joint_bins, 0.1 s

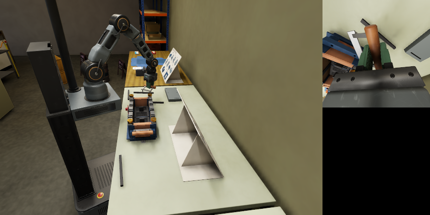R joints -7 33 113 5 39 -107, 461 60 143, -9 5 -100, 93 35 -6, 21. Torso joints 579. Base. Camera -77 -1053 682, 43 74 -51, 87 -49 2

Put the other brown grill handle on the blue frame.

128 125 134 128 128 113 1 128 128 128 128
